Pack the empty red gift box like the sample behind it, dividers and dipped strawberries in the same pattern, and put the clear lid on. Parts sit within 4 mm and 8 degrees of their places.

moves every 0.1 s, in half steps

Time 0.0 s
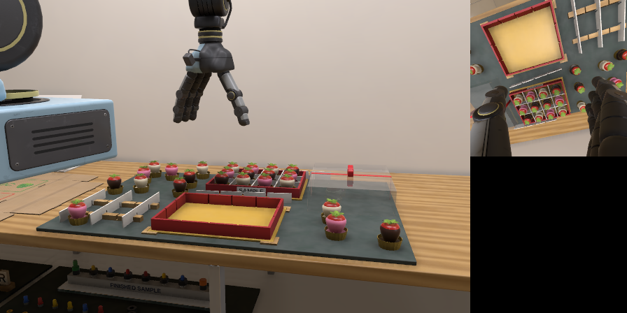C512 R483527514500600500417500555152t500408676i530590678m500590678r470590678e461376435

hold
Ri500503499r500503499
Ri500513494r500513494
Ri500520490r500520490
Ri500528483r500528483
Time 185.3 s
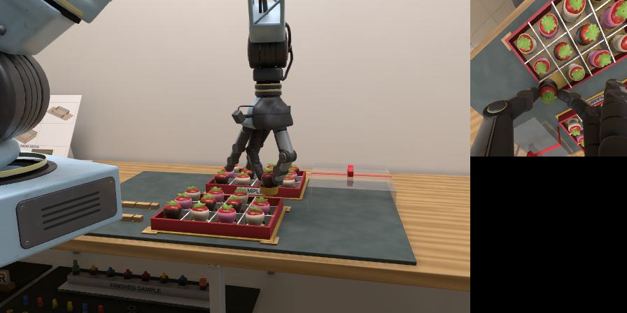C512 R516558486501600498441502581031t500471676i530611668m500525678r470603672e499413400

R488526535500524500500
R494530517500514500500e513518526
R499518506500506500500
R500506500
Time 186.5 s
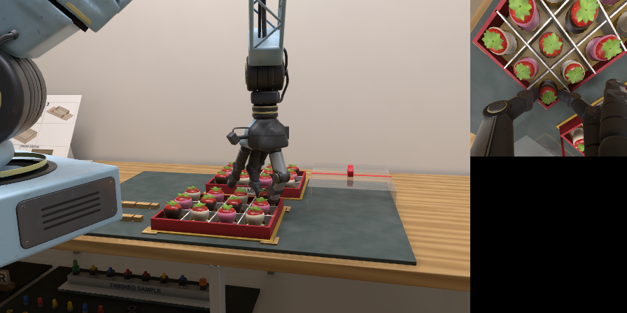C512 R515571490501600498449502586031t500471676i530611668m500525678r470603672e504419410

R498504500
hold
hold
R500500500t500504499i500501499m500496499
R500502500t500501500m500498500
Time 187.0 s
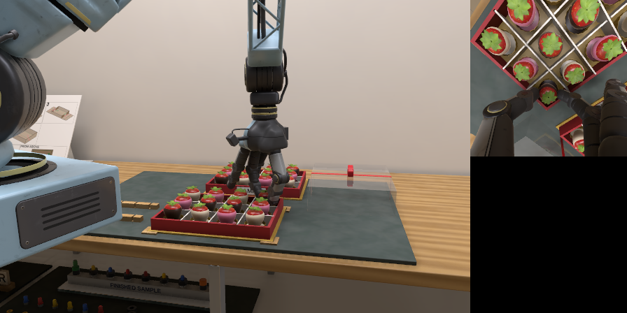C512 R515571490501600499449502586031t500471676i530611669m500526678r470603672e504419411

Rt500499500i500501500m500501500
Ri500502499
Rt500499500m500501500
Rt500499500m500501500
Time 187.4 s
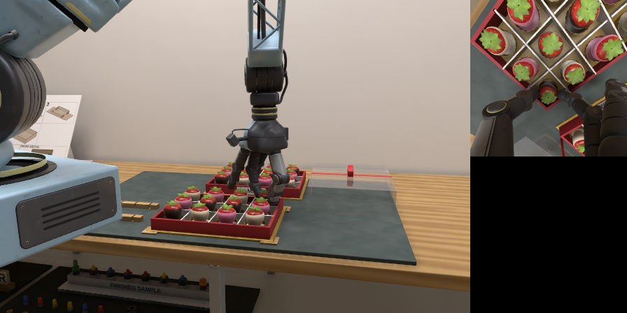C512 R515571490501600499449502586034t500469676i530611668m500527678r470603672e504419411

R500496500t500497500m500503500
R500490500t500494500i500504497m500506500r500507496
R500474500i500509493r500513491
R504462502t500497500i500509493r500515490
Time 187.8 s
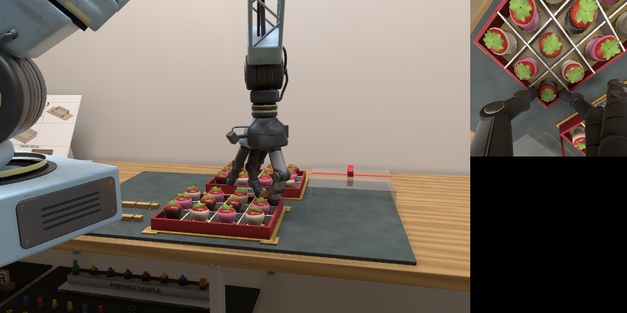C512 R515569490502600498449502586044t500465676i530615666m500532678r470609668e502418410

R527460513500490502500i500509493r500513491
R553466527500478502500t500501500i500506495r500509493e524520481
R576472537500472500500r500505496e538536486
R584476542500468500500i500503497r500502498
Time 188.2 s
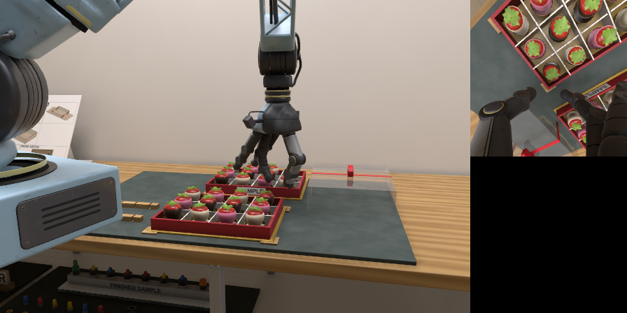C512 R525561495501600499438502578045t500464676i530623659m500533678r470622660e506421406

R587480545500466500500r500504496
R589484547502466500500r500503497
R589484547502466500500i500504497
R589484545500466498500r500504496
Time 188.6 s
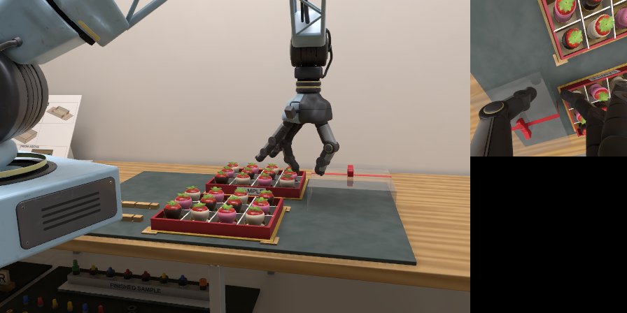C512 R544557504500600499420500560045t500465676i530622659m500533678r470622659e515432407

R589486545500466498500i500503497e536558520
R589488545502466498500i500501499e536562522
R587494543502466498500e531562530
R578496542500468498500e524560535
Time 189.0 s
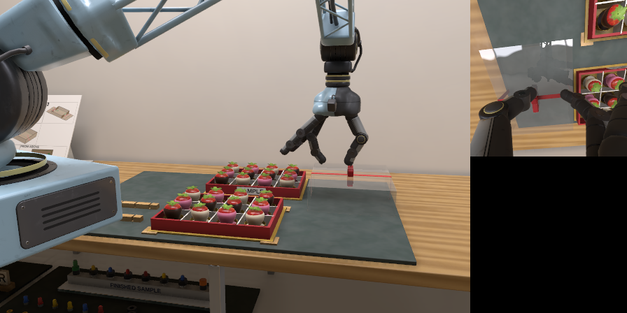C512 R563554513500600500407500538045t500465676i530625657m500533678r470622659e523445412

R558504533500476498500e516548532
R540510521500486498500
R519508510500492498500
hold
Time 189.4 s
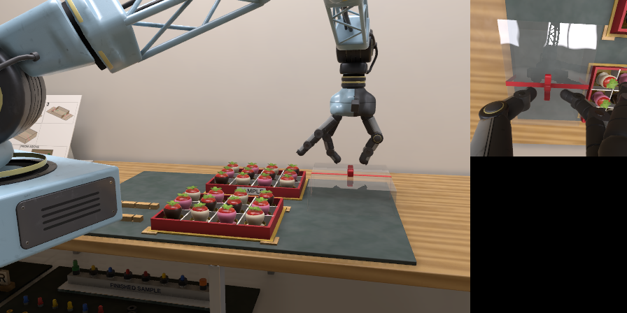C512 R573555518500600499403500525045t500465676i530625657m500533678r470622659e525453418

hold
hold
hold
R500514498t500503500m500498500r500502498
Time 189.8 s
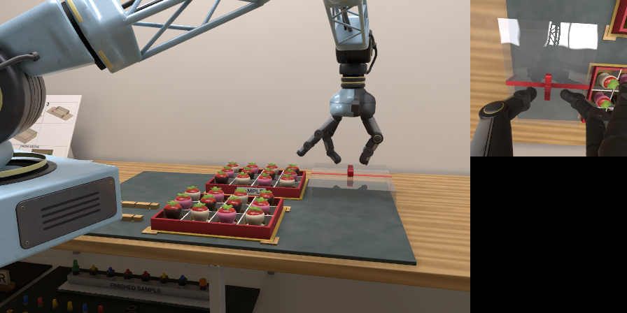C512 R573555518500600500403500525045t500465676i530625657m500533678r470622659e525453418

R500526498502500500500t500506500m500495500
R500530500t500506500m500495500
R500524500t500506500m500495500r500503497
R500514500t500506500m500495500
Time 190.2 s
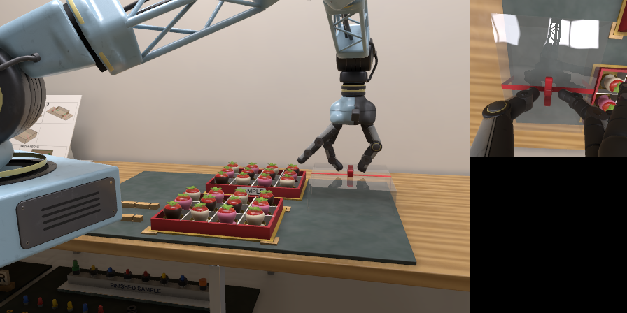C512 R573561518500600500403500525034t500471676i530625657m500528678r470621660e526455418

Rt500506500m500495500
Rt500506500m500495500
Rt500506500m500495500
Rt500506500m500495500
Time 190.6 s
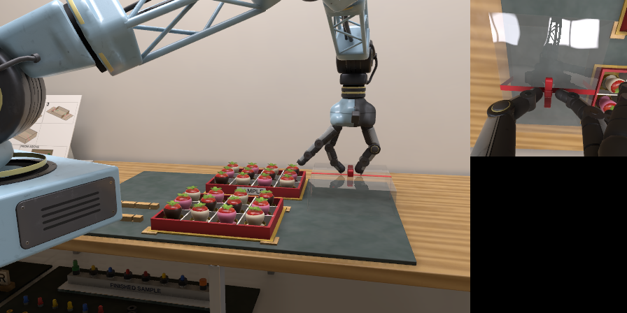C512 R573561518500600500403500525022t500477676i530625657m500522678r470620661e526456418

Rt500506500m500495500
Rt500506500m500495500
Rt500506500m500495500
Rt500503499i500499501m500496499
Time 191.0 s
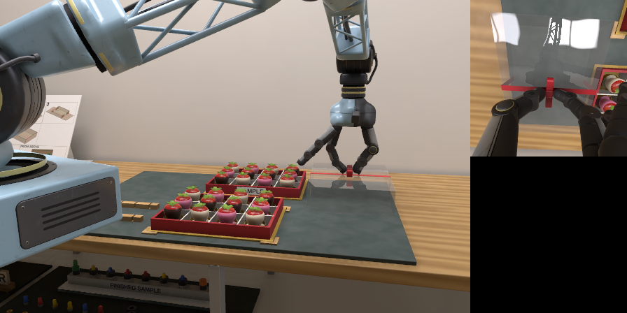C512 R573561518500600500403500525013t500483677i530625657m500519679r470620661e526456418

Rt500505497i500495504m500492496r500502498
Rt500507496i500493506m500487494r500497502
Ri500493506r500494505
R498496500500502498500t500508497i500492506r500493505
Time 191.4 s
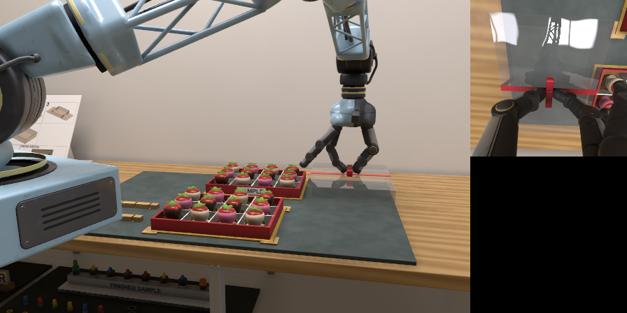C512 R573561518500600500403500525011t500483676i530618663m500517678r470614666e526456418

R496474500500504498500i500492506m500488496r500495503
R490450497500510500500i500492506r500496503
R471438486500520500500i500492505r500494504e483452478
R449440476500532500500i500492505r500494504
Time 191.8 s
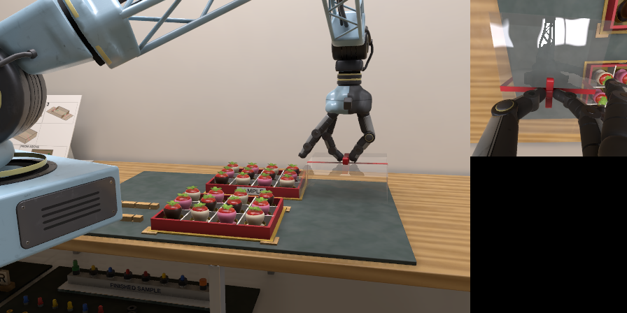C512 R569552516501600501407501536011t500483676i530608670m500517678r470607671e524449416

R433452468500538502500i500492505r500498501
R428466465500538502500i500492504r500499501
R428482465500538502500
R426486465500538502500
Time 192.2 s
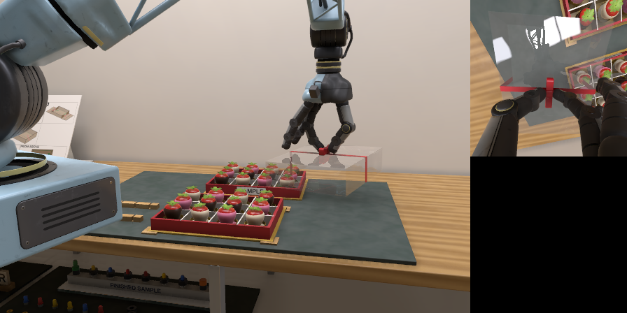C512 R553545509501600501421501561011t500483676i530599675m500518678r470606672e516433409

R423490467500540502500i500496502r500502499e464446478
R424494465500540502500
R426496465500538502500
R426496465500538502500
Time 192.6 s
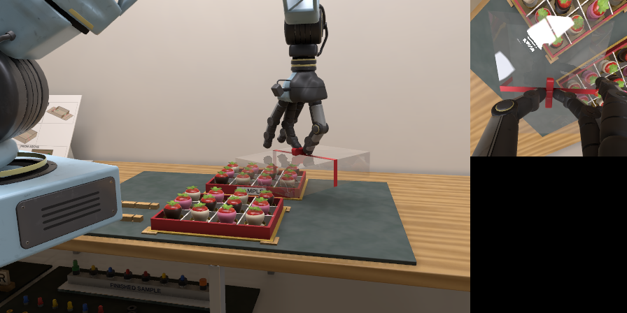C512 R537544502501600501442500581011t500483676i530595676m500518678r470607671e507421405

R426498465500538502500
R426498465500538502500
R426498465498538502500e453456492
R425496467498538502500
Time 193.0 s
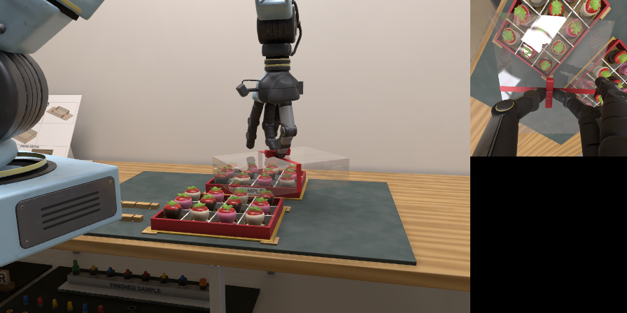C512 R521544495501600500467500595011t500483676i530595676m500518678r470607671e496410403

R425498467500538502500
R424498465500540502500
R424500465500540502500
R426502465500538502500
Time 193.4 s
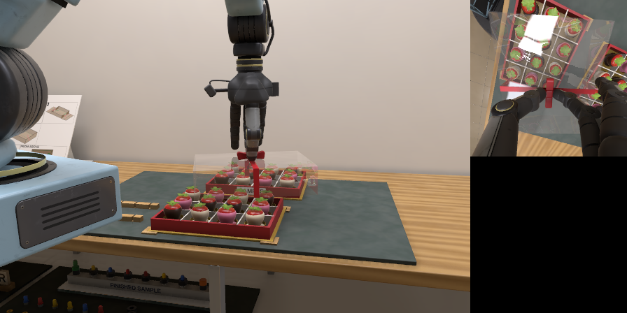C512 R504544487501600500496500600011t500483676i530595676m500518678r470607671e482400403

R428504465500538502500
R429506467500536500500e448472498
R441514473500530500500
R456522479500524502500
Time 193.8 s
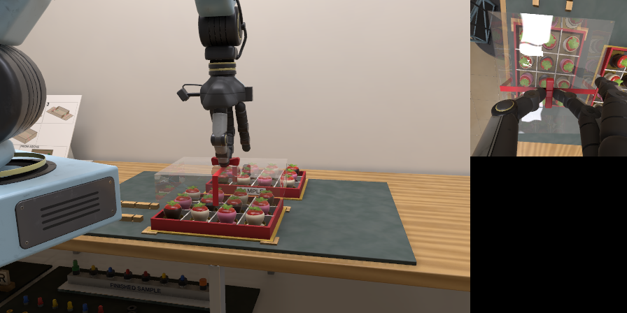C512 R491547481501600501521499598011t500483676i530595676m500518678r470607671e471394403

R477532489500514502500
R492534497
R500524500
hold
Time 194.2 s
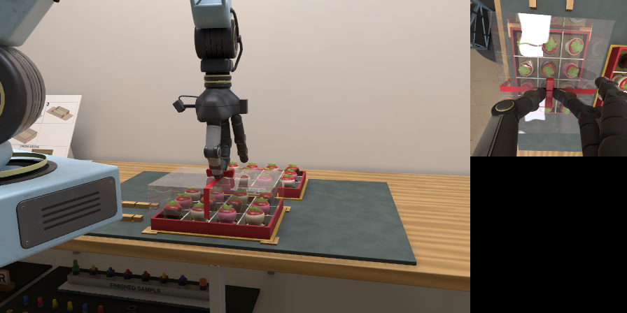C512 R489553480501600501525499597011t500483676i530595676m500518678r470607671e472395406

R500498500
hold
hold
hold
R500504498502500498500
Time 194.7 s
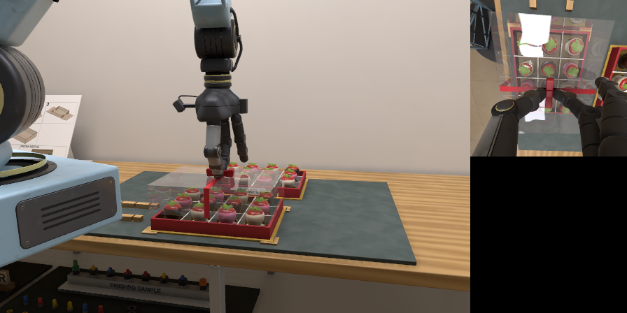C512 R489552480501600501525499597011t500483676i530595676m500518678r470607671e472395406

R498510496504498498500
R498516496504498498500
R500518498
R500520500
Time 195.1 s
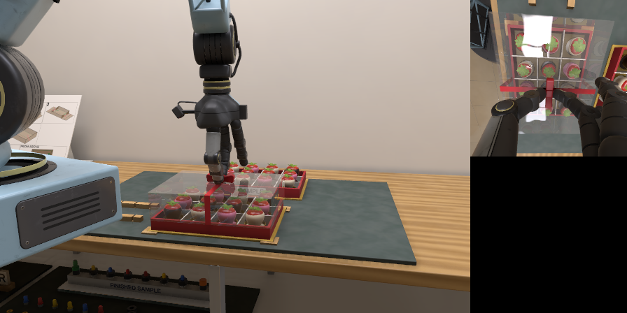C512 R489556480502600503524497597011t500483676i530595676m500518678r470607671e473396407

R500522500
R498524500
R498520500
R500512500
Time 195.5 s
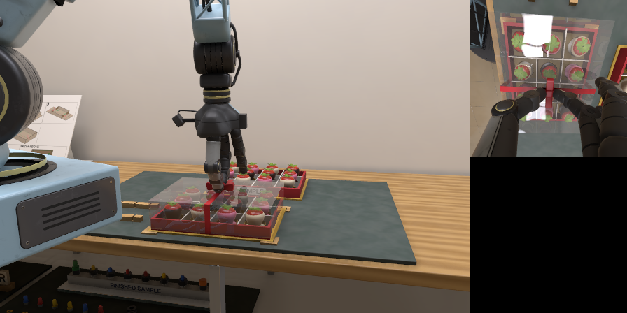C512 R489561480502600503524497597011t500483676i530595676m500518678r470607671e476398411

hold
hold
hold
R500502500500500498500t500504499m500493498r500501500
R500504500t500501500m500499500
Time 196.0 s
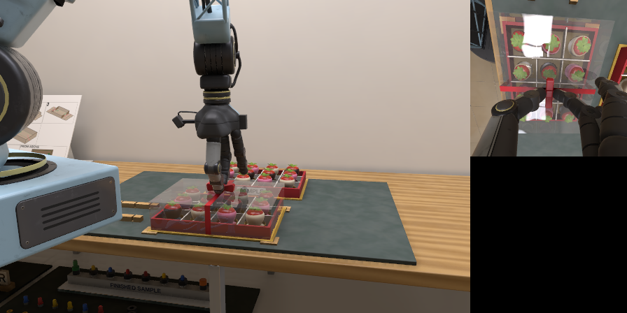C512 R489561480502600503524496597012t500483676i530595676m500518678r470607671e476398411

R500504500500500498500t500499500m500501500
Rr500500501
Rt500499500m500501500r500500501
R500498500t500498500m500501500r500499501
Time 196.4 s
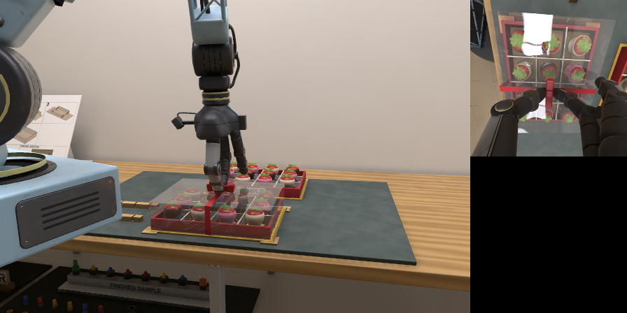C512 R489561480503600503524496597014t500482676i530595676m500519678r470606671e475398412

R500480500t500493500i500502499m500505500r500502499
R498456498t500488500i500515492m500509499r500510493
R497434496t500487500i500520488m500510500r500513490
R495424491t500488500i500520487m500511500r500509493
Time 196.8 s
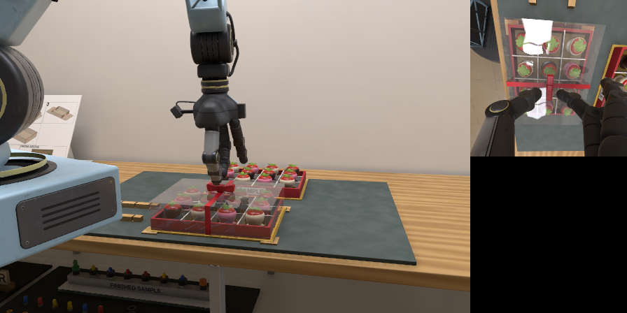C512 R488553479503600503524496597031t500473676i530607670m500527678r470613667e469394406

R490422485t500489500i500515489m500511500e440466446
R485424478t500489500i500510492m500511500r500505496e430466449
R478428469t500488500i500506495m500511500e413464453
R470436462t500489500m500510500
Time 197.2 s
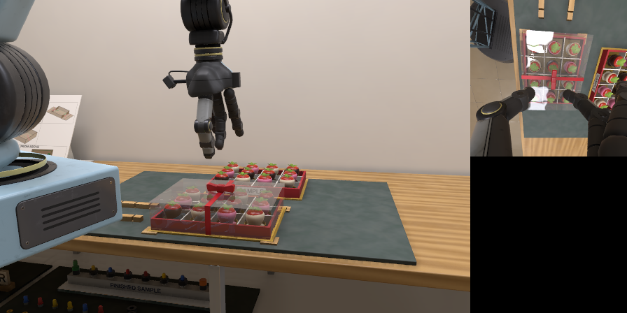C512 R485536475504600504524496597057t500460676i530623659m500540678r470616664e453386396

R467454456i500502498m500506500r500505496
R465470453r500505496
R469482456r500505496
R473490460r500505495
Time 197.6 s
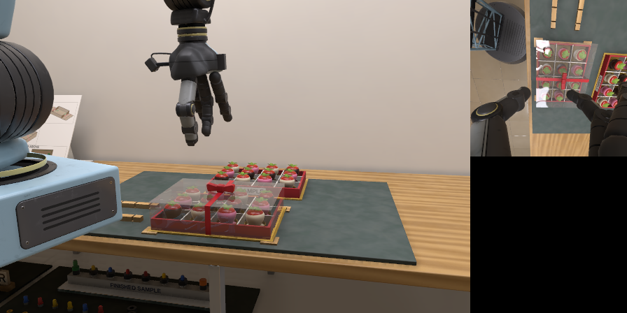C512 R478529466503600504524496597070t500453676i530624657m500546678r470621660e429381393

R479496471
R490498487500502500500
hold
hold
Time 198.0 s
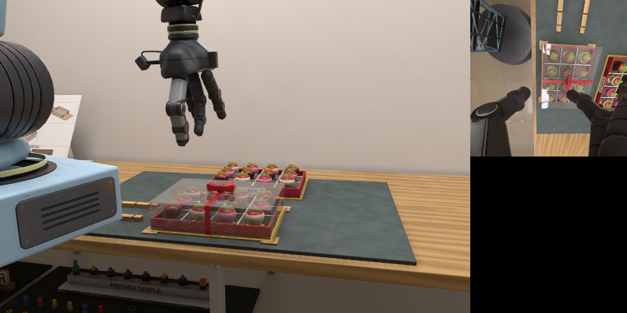C512 R475528462504600504525496597070t500453676i530624657m500546678r470624657e419380394

hold
hold
hold
hold
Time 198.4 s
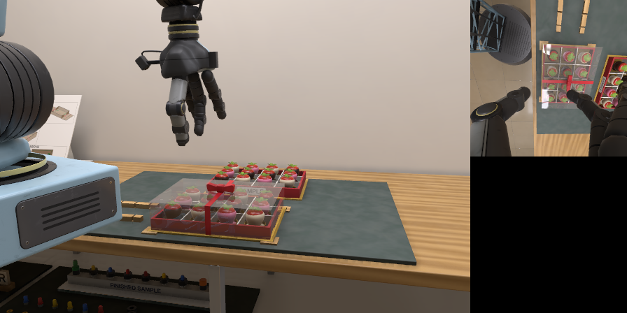C512 R475528462503600503525496597070t500453676i530624657m500546678r470625657e420380394

hold
hold
hold
hold
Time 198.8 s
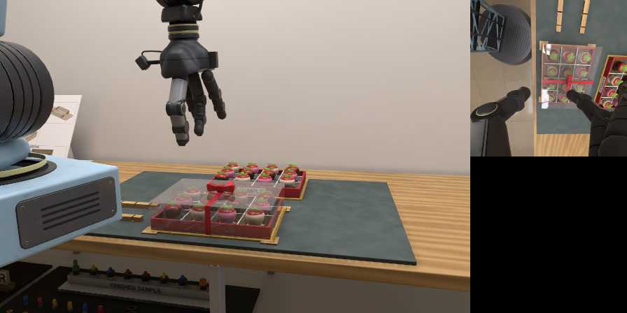C512 R475528462503600503525496597070t500453676i530624657m500546678r470625657e420380394

hold
